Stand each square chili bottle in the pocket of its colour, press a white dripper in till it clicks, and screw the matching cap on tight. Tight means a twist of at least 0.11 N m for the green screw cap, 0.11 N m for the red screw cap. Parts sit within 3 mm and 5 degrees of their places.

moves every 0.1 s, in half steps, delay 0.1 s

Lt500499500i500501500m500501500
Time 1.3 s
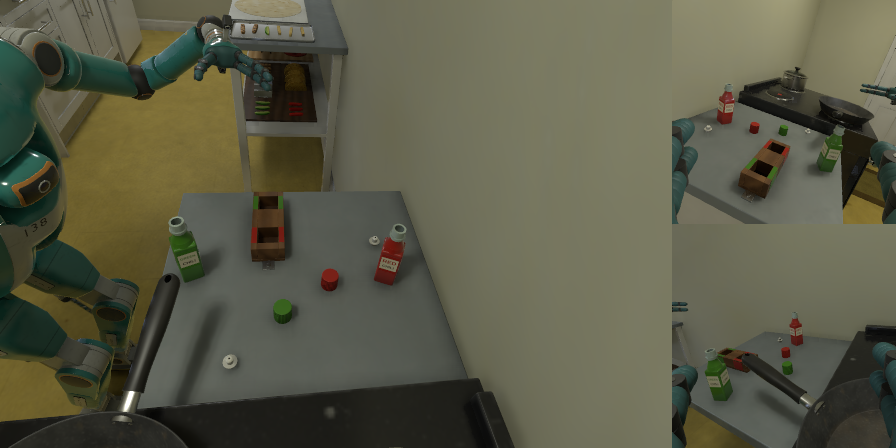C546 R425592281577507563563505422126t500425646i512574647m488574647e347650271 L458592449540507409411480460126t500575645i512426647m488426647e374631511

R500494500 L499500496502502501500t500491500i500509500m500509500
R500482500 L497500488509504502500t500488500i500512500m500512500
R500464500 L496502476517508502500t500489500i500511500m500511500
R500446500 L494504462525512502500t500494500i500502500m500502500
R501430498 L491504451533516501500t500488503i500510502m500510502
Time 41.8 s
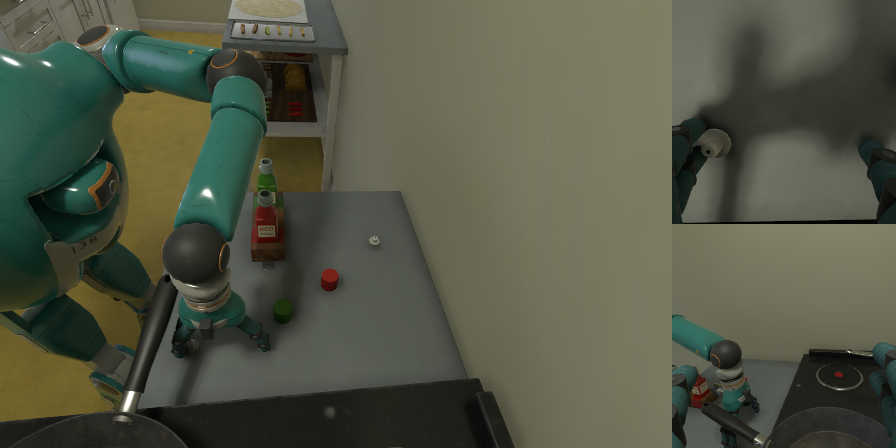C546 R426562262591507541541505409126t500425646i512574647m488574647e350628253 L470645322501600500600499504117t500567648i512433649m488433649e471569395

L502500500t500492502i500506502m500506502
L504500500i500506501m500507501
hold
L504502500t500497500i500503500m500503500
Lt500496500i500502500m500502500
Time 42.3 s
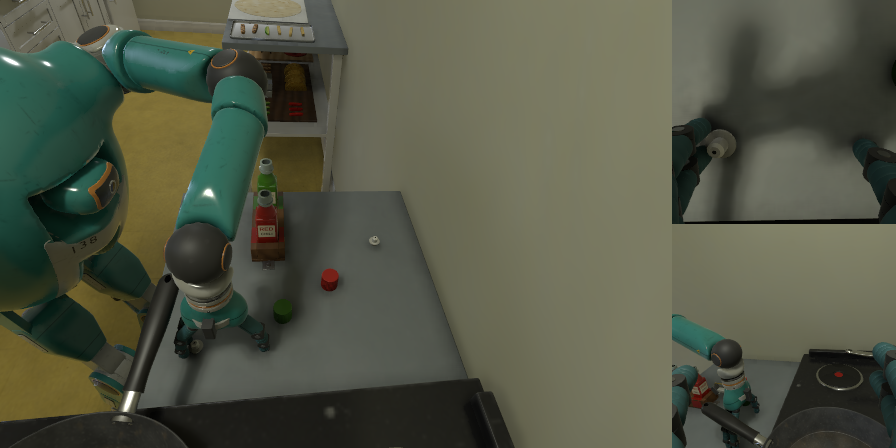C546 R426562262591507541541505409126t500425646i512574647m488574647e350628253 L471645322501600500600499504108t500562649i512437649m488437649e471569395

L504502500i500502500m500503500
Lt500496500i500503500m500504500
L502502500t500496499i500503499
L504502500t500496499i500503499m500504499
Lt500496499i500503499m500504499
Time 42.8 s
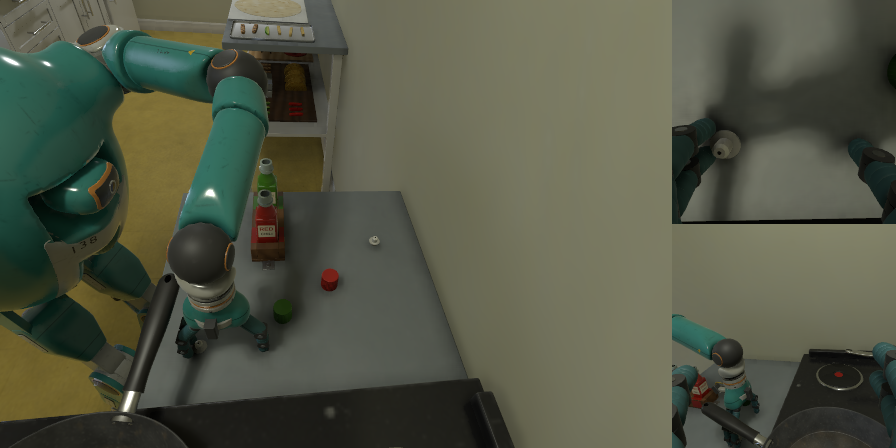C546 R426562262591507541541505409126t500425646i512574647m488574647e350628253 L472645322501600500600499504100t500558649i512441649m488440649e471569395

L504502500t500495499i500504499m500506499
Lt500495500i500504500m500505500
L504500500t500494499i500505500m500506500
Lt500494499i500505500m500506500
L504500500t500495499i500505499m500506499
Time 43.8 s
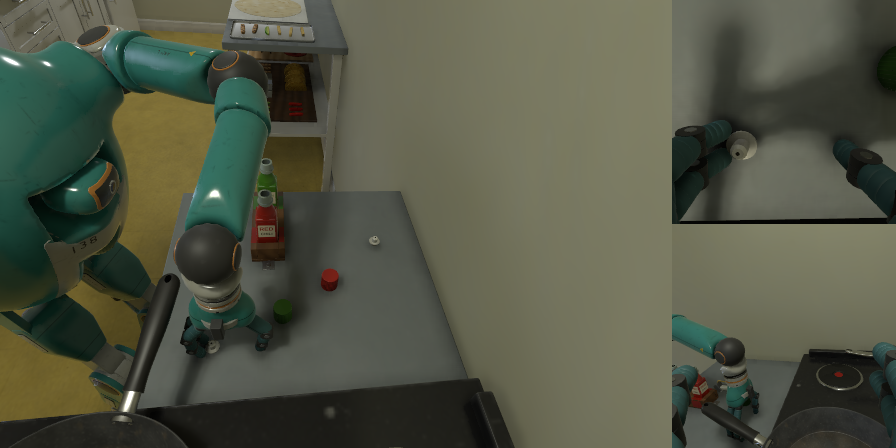C546 R426562262591507541541505409126t500425646i512574647m488574647e350628253 L474645322500600500600500504074t500545646i512454647m488453647e471569395

L504500500t500499500
Lt500494500i500505500m500505500
L504502502i500505500m500505500
Lt500496500i500505500m500505500
L504500500t500496500i500505500m500505500
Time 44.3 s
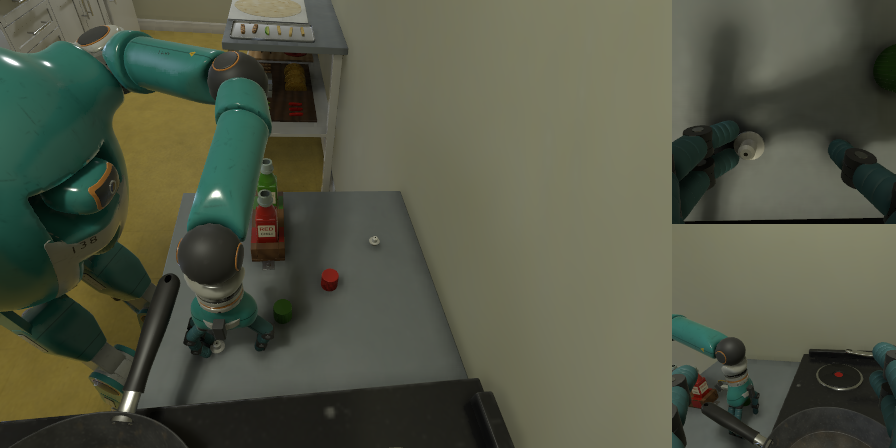C546 R426562262591507541541505409126t500425646i512574647m488574647e350628253 L474645323500600500600500504065t500541646i512459647m488459647e471570395

L504500500t500495500i500505500m500505500
L504500500t500495500i500505500m500505500
Lt500495500i500505500m500505500
L502500500t500495500i500505500m500505500
L502500500t500494500i500505500m500505500
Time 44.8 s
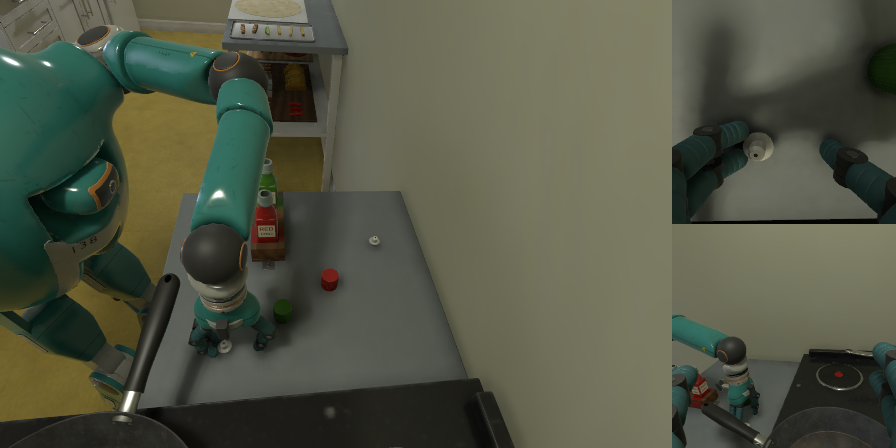C546 R426562262591507541541505409126t500425646i512574647m488574647e350628253 L475645323500600500600500504052t500535646i512466647m488466647e471570395

L502500500t500494500i500506500m500505500
Lt500494500i500506500m500505500
Lm500505500
Lt500496499i500503499m500503499
Lt500499500i500501500m500503500
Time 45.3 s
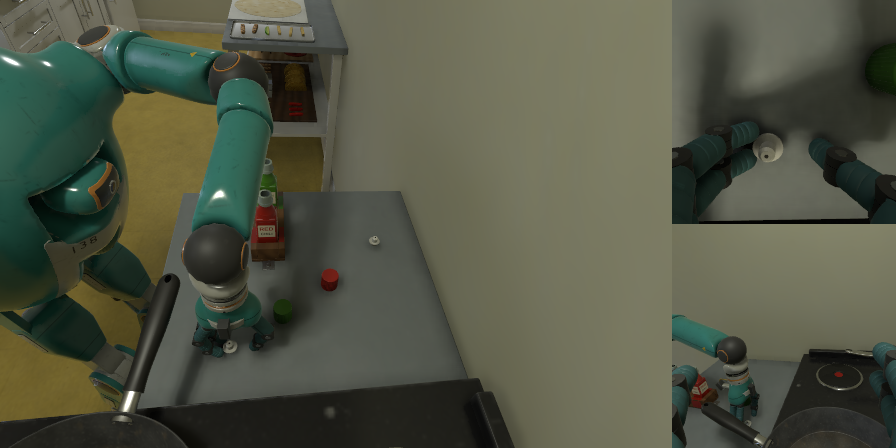C546 R426562262591507541541505409126t500425646i512574647m488574647e350628253 L476645323500600500600500504036t500527646i512474647m488472647e471570395

hold
Lt500501500m500501500
hold
hold
L498498500t500498500i500502500m500501500
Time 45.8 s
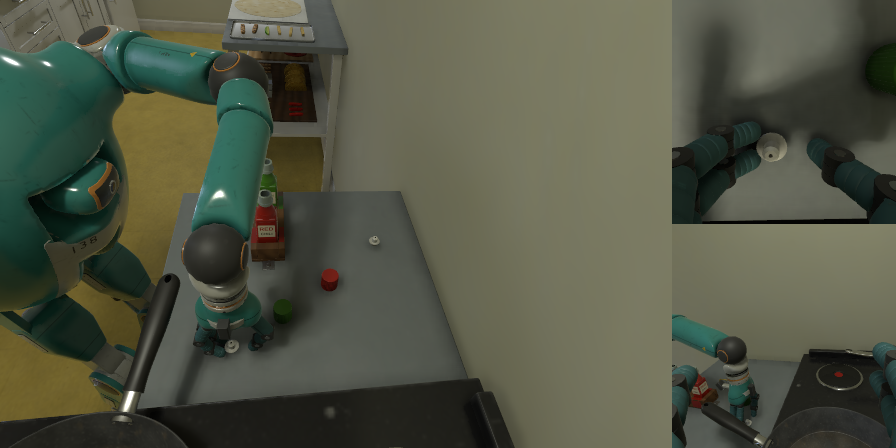C546 R426562262591507541541505409126t500425646i512574647m488574647e350628253 L476645323500600500600500504034t500526646i512475647m488475647e471570395

L494496500500502502500t500494499i500504499m500504499
L490496498t500498500i500502500m500501500
L490496498t500495499i500504499m500504499
L494498500t500499500i500501500m500501500
Lt500501500
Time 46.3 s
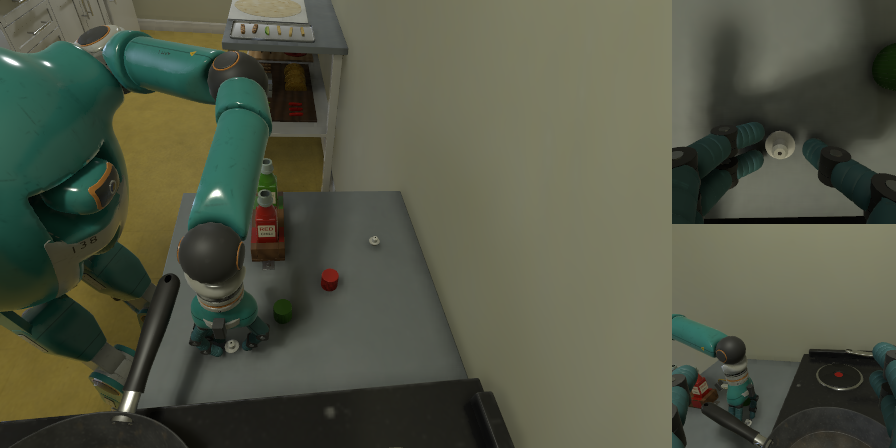C546 R426562262591507541541505409126t500425646i512574647m488574647e350628253 L474644322500600500600500503028t500522645i512478646m488477646e471569395

hold
L500500500t500497501i500503501m500503501
Lt500489500i500511500m500511500
Lt500496500i500502500m500502500
Lt500496499i500505499m500504499
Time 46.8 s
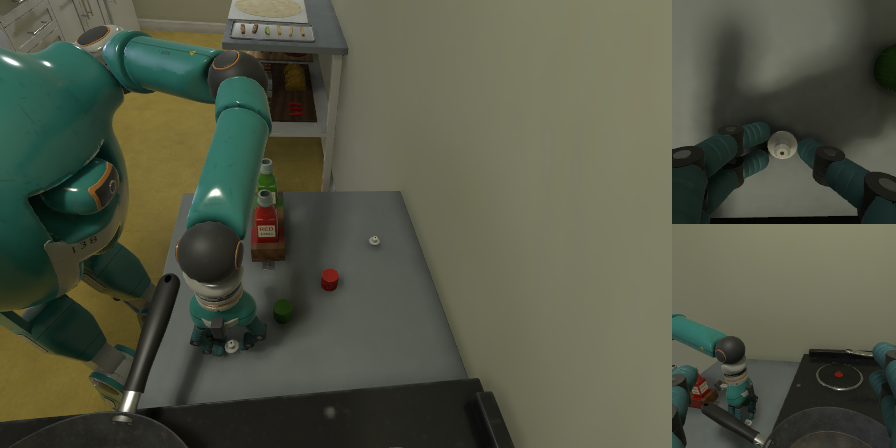C546 R426562262591507541541505409126t500425646i512574647m488574647e350628253 L474644323500600500600500503016t500517646i512484647m488483647e471569395

Lt500496498i500504498m500504499
Lt500494498i500506498m500505499
Lt500496499i500504499
hold
Lt500498499i500502500
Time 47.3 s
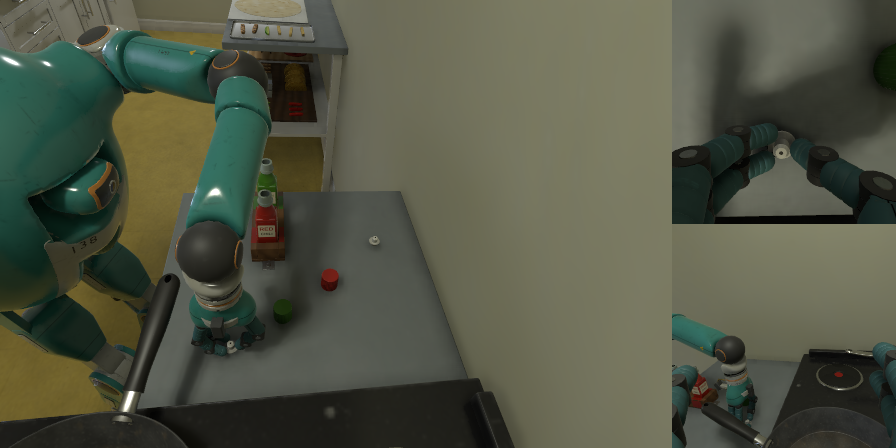C546 R426562262591507541541505409126t500425646i512574647m488574647e350628253 L474644323500600500600500503009t500513644i512488645m488486646e471569395

Lt500497499i500502500m500503499
Lt500496499i500503499
Lt500496499i500503499m500503499
L500500500t500495498i500504499m500504499
L500498500t500494498i500505499m500505499
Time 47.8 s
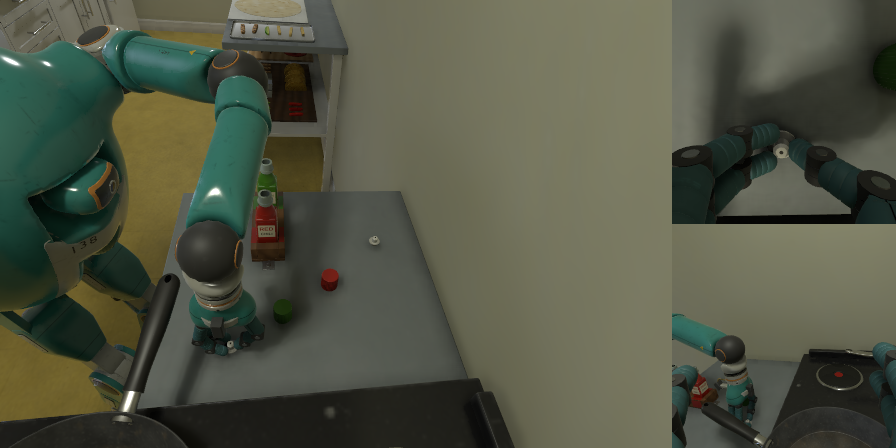C546 R426562262591507541541505409126t500425646i512574647m488574647e350628253 L474644322500600500600500503006t500511644i512489645m488488645e471569395

L500496500
L500492500
L502482500t500494498i500506498m500506498
L504470502
L512456508
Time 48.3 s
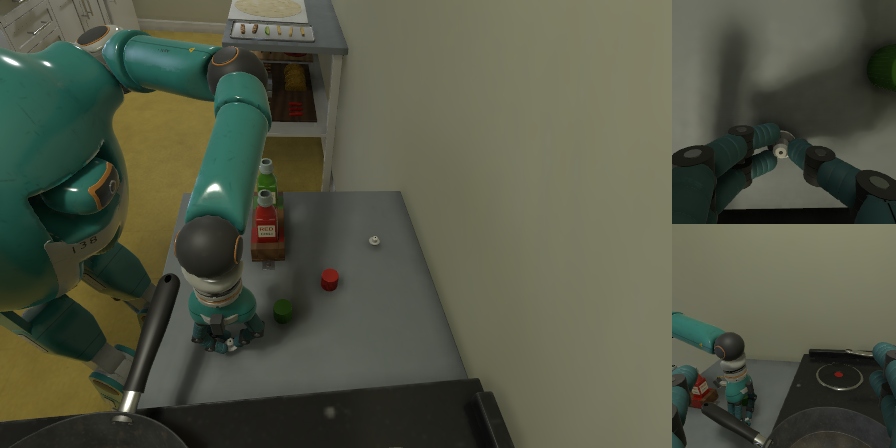C546 R426562262591507541541505409126t500425646i512574647m488574647e350628253 L474641323500600500600500503005t500511644i512489646m488488646e471568396

L522446516
L534438524500502500500
L544432530500504500500
L550426536500504500500
L552426538
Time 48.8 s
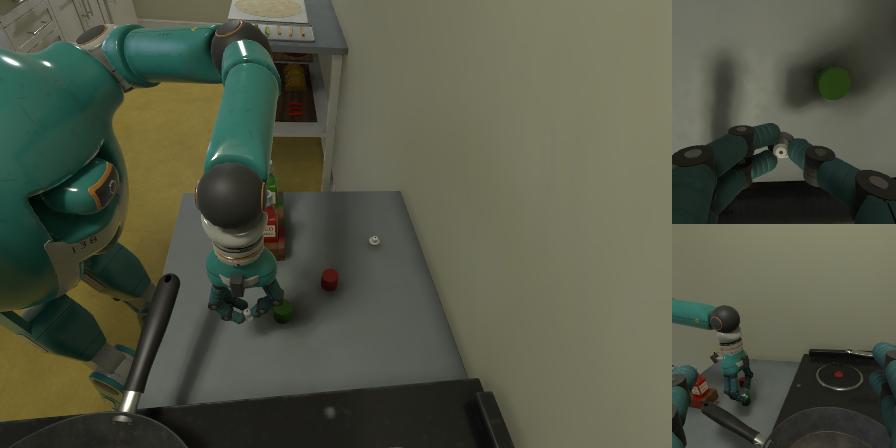C546 R426562262591507541541505409126t500425646i512574647m488574647e350628253 L482624329500600500600500501005t500511644i512489646m488488646e472561402

L550434546500504500500
L544444554500504500500
L535460566500504500500
L527474578
L511486588500504500500
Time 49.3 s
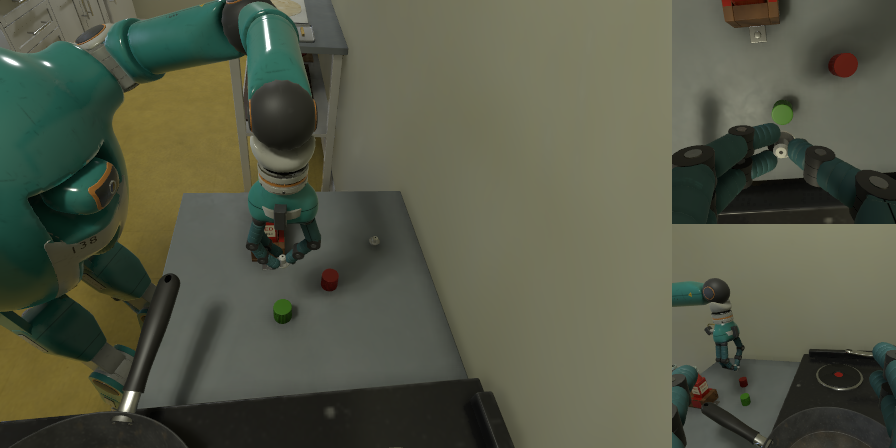C546 R426562262591507541541505409126t500425646i512574647m488574647e350628253 L494609344500600499600500498005t500511644i512489646m488488646e475553415

L497488592
L481484588502504502500
L467478582502504502500
L457476574e485476578
L453478566500502500500e481476572
